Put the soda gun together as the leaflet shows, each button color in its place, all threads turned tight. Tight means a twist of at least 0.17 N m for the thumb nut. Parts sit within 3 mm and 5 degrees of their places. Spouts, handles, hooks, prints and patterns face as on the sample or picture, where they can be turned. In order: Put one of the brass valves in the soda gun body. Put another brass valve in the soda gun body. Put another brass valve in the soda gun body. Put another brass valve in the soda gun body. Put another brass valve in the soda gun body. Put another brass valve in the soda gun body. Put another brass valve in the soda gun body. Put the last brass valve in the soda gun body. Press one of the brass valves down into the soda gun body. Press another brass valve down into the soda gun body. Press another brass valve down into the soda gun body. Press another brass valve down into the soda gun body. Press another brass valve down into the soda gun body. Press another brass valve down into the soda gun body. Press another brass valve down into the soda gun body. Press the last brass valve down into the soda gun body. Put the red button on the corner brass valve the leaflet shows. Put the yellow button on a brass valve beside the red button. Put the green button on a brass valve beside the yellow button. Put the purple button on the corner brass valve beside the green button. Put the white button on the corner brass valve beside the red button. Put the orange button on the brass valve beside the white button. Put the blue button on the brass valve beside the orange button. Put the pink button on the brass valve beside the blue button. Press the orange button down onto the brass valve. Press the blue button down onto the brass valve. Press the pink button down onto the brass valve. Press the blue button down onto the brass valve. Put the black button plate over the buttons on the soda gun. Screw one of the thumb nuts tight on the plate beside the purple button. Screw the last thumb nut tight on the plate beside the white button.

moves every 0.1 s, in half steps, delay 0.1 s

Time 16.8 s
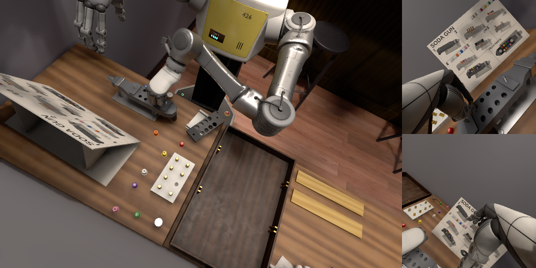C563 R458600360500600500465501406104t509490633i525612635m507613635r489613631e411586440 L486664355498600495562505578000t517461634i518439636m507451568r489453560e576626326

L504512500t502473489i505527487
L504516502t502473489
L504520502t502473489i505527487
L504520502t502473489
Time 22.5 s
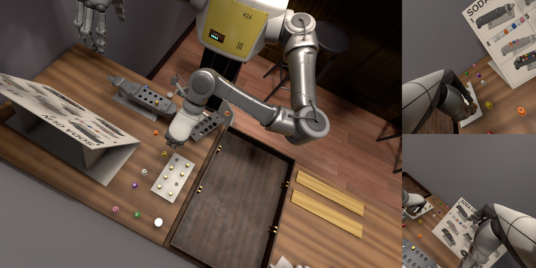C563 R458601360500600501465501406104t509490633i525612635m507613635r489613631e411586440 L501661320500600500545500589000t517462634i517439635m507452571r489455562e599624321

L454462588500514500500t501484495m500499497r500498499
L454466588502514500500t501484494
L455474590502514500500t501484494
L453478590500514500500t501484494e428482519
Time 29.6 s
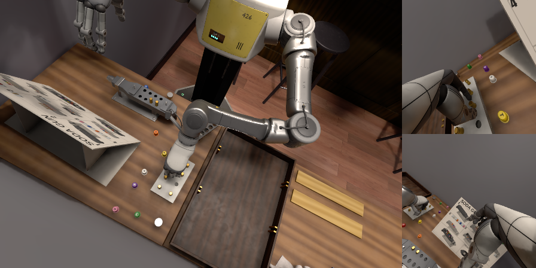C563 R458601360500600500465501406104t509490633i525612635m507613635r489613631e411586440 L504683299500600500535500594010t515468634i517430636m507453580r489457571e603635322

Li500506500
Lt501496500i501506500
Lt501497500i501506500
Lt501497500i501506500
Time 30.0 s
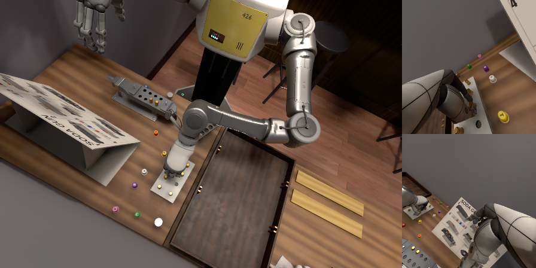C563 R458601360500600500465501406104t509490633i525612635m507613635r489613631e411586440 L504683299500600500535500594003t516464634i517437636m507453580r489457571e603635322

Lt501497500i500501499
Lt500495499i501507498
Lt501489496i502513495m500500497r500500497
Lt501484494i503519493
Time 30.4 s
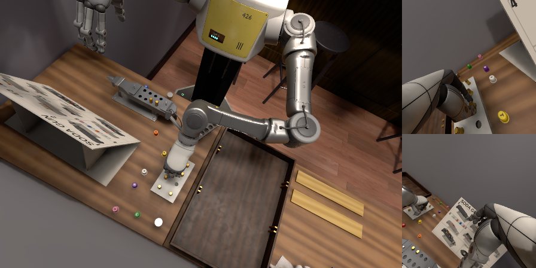C563 R458601360500600500465501406104t509490633i525612635m507613635r489613631e411586440 L504683299500600500535500594001t516463634i517439636m507453580r489457571e603635322

L502494502t501485494m500500496r500500497
L502476504t501484495m500500497r500500497
L499452510500504500500t501484495m500500497r500500497
L489432531500508500500t501484495m500500497r500500497e486460495
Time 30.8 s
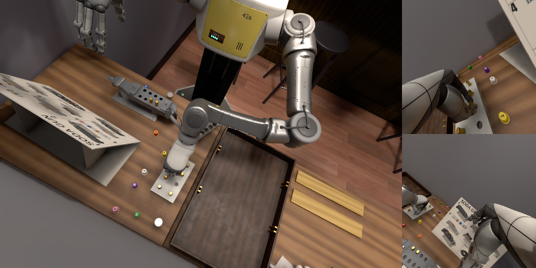C563 R458601360500600501465501406104t509490633i525612635m507613635r489613631e411586440 L503678299500600500536500593000t516462634i517440636m507453575r489457566e603633321

L477424556500510500500t501483494m500500497r500499497e476454496
L464432579500512500500t501484494m500500497r500499497
L461444591502514498500t501484494m500500497r500499497
L459450595502514498500t501484494m500500497r500499498
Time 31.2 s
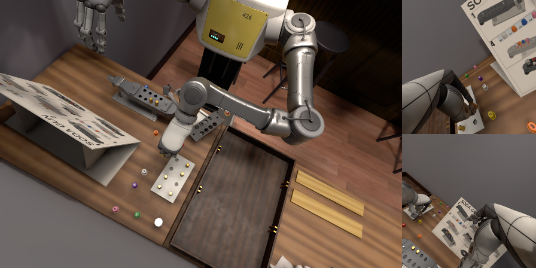C563 R457601360500600501465501406104t509490633i525612635m507613635r489613631e411586440 L496664314500600500544500590000t516462634i517440636m507453571r489456562e596625321

L459454597500514500500t501484494m500499497r500499498
L459458599500514500500t501484495r500498499
L459462599500512500500t501484495
L456470600502512500500t501484495e432478520
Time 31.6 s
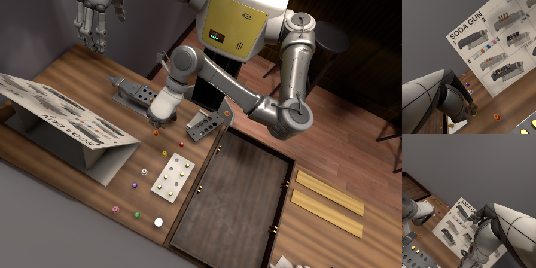C563 R458600360500600501465501406104t509490633i525612635m507613635r489613631e411586440 L487655335500600500552500585000t516462634i517440636m507452568r489453560e582621324

L456478602502514500500t501483494e429478524
L456492602500514500500t501483494
L459504595500514500500t501483494
L474520566t501484494
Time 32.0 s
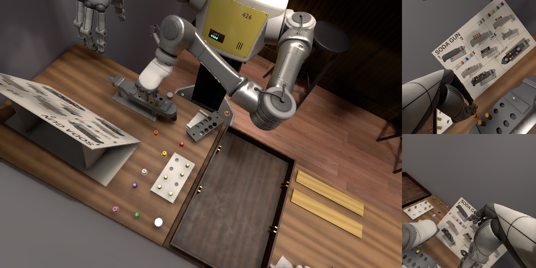C563 R458601360500600501465501406104t509490633i525612635m507613635r489613631e411585440 L478653354500600500560500580000t516462634i517440636m507452568r489453560e571617328

L489530535502504500500t501484494
L499524514t501484494
Lt501484495
L502498500500500502500t501484495
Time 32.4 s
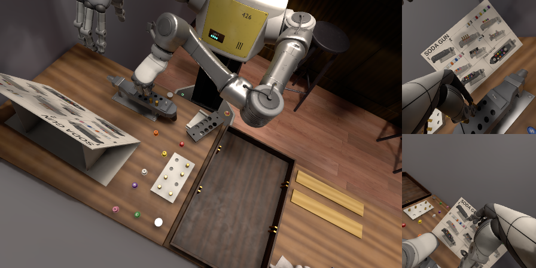C563 R458601360500600501465501406104t509490633i525612635m507613635r489613631e411585439 L475658361501600500562499578000t517462633i517440636m507452568r489453560e565621331

Lt501484495
Lt501483494
L502500500t501483494
L502512500498500502500t501483494
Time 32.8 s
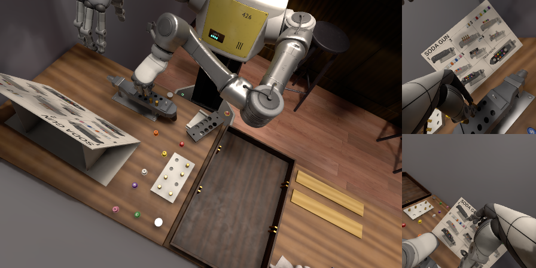C563 R457601360500600500465501406104t509490633i525612635m507613635r489613631e411585440 L475658360500600500562500578000t516462634i517440636m507452568r489453560e565621331

L502524500493500505500t501484494
L504524500t501484494
L504520500t501484494
L504512500t501484495
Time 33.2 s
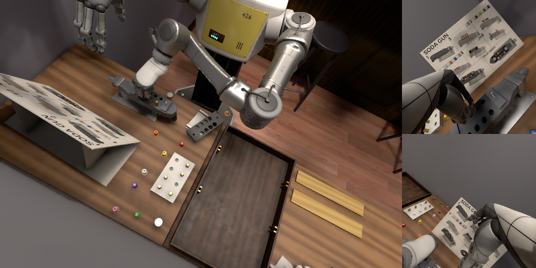C563 R458601360500600501465501406104t509490633i525612635m507613635r489613631e411586439 L475663360498600497562503578000t516462634i517440636m507452568r489453560e565624331

Lt501484495
L500500498t501484495
L498500496t501484494
L500502498t501484495
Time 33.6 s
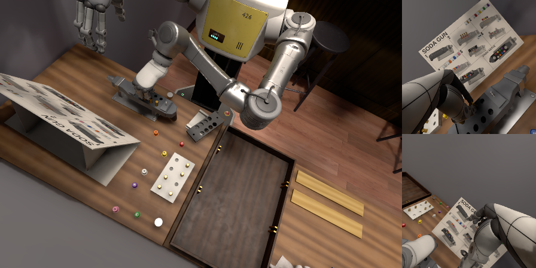C563 R458600360500600500465501406104t509490633i525612635m507613635r489613631e411585440 L475664360498600497562503578000t516463634i517441635m507452568r489453560e565625331

L504504502t501483495
Lt501484495
Lt501484495
Lt501484495
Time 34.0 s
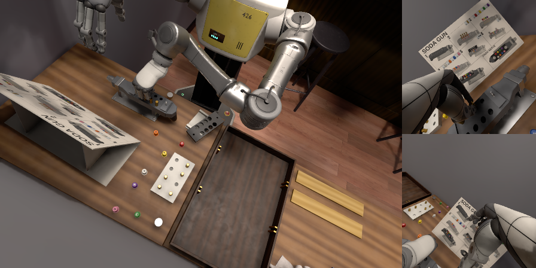C563 R458601360500600500465501406104t509490633i525612635m507613635r489613631e411586439 L475664360498600497562503578000t516462634i517440635m507452568r489453560e565625331

Lt501484495
Lt501480493i503520492
L504508500t502474489i505526488
L504514500t502473489i505527487
L504518502t502473489
L504520502t502474489
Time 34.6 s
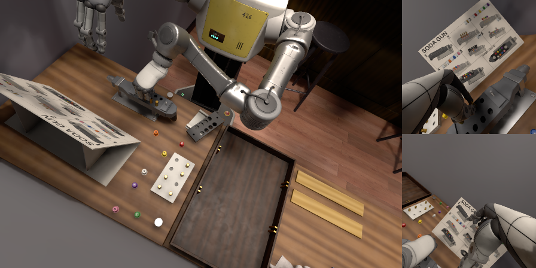C563 R458600360500600500465501406104t509490633i525612635m507613635r489613631e411586439 L475665360497600497562504578000t517461633i518440636m507452568r489453560e566626331

L504520502t502474489i505528486
Lt503474489
L504516500t503474490
Lt503474489
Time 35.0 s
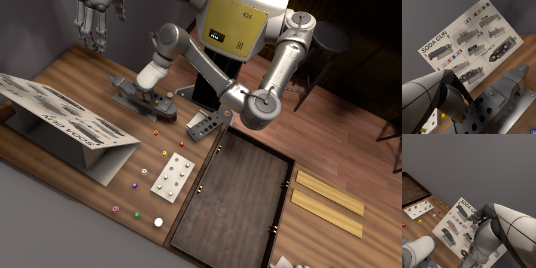C563 R458600360500600500465500406104t509490633i525612635m507613635r489613631e411586439 L475666360497600497562504578000t517461633i517440636m507452568r489453560e566626331

L504514500t502480493i504522491
L502506500t500493498i501508498
L502498500t500501500i500499500
L502496502
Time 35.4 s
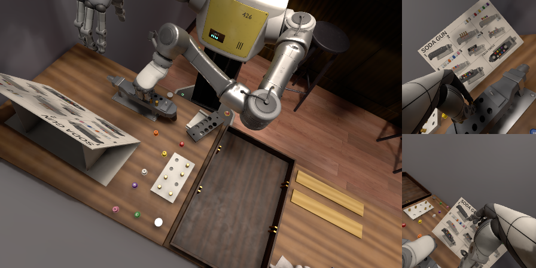C563 R458601360500600500465501406104t509490633i525612635m507613635r489613631e411586439 L475665360498600497562504578000t517462634i517439636m507452568r489453560e566626331

L502494502e498490500
L504476500t500500499i500499500
L506456497500498500500t500502499i500497499
L520442478500494500500t499506500i499491499m500500502r500501503
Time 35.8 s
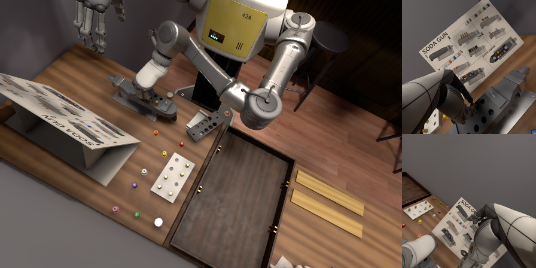C563 R458600360500600500465501406104t509490633i525612635m507613635r489613631e411586439 L475661359498600497562503579003t516464633i517438636m507452568r489453560e565622331

L536442457500492500500i499492500m500503505r500501506
L552460437500490498500t499503501m500501507r500501506
L562484421502488498500m500500504r500501506
L566504418502488500500m500500502r500502504e579502471
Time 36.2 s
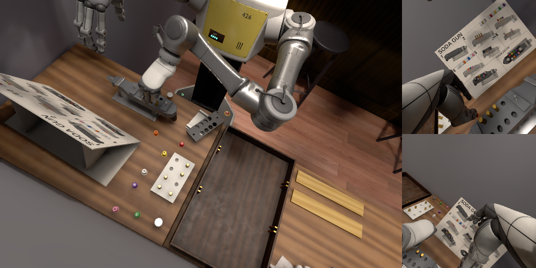C563 R458600360500600500465501406104t509490633i525612635m507613635r489613631e411586439 L483653349499600498557503582011t515469634i517430636m507454574r489455567e572619327

L566514418500488500500m499500502r500502504e581508475
L564520420500488498500
L562526421500488498500m500500502
L564530422500488498500m500500502
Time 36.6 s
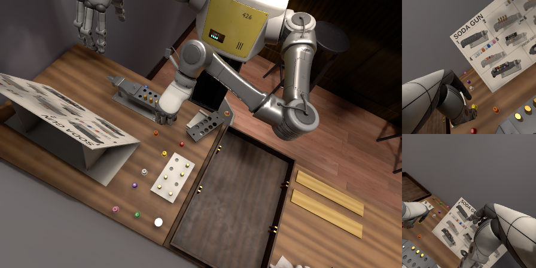C563 R458600360500600500465501406104t509490633i525612635m507613635r489613631e411585440 L496656331499600499549502587011t515469634i517429636m507453576r489457571e590621322

L564532422500488500500m500500502
L562534421500488500500m500500502
L561534423502488500500m500500502e568516498
L559538425502488500500m500499502e558516501
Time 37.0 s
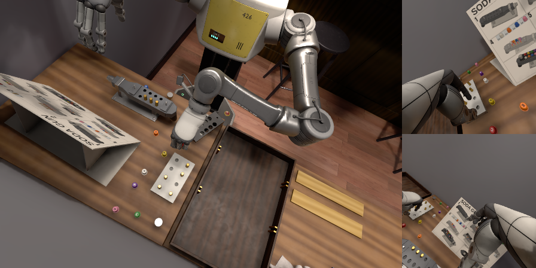C563 R458600360500600500465501406104t509490633i525612635m507613635r489613631e411586440 L509664314500600500542501591011t515469634i517429636m507454578r489457571e605626320

L553540433500488500500e552518503
L536544457
L518542482
L506524497500498500500
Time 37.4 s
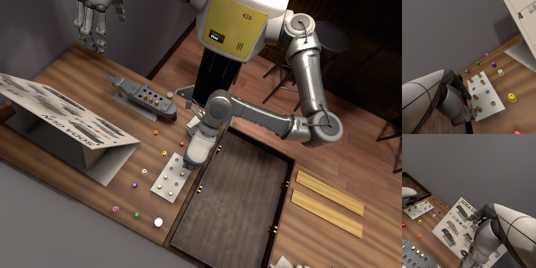C563 R458600360500600500465501406104t509490633i525612635m507613635r489613631e411586440 L518673302500600500536500593012t515469634i517429636m507453580r489457571e617629321

L502508502
hold
hold
L502518500
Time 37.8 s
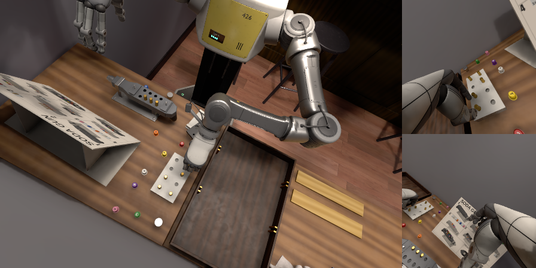C563 R458600360500600500465501406104t509490633i525612635m507613635r489613631e411586440 L518675302500600501535500594012t515469634i517429636m507453580r489457571e617631321

L502536500
L502536500
L502524500
L502512502
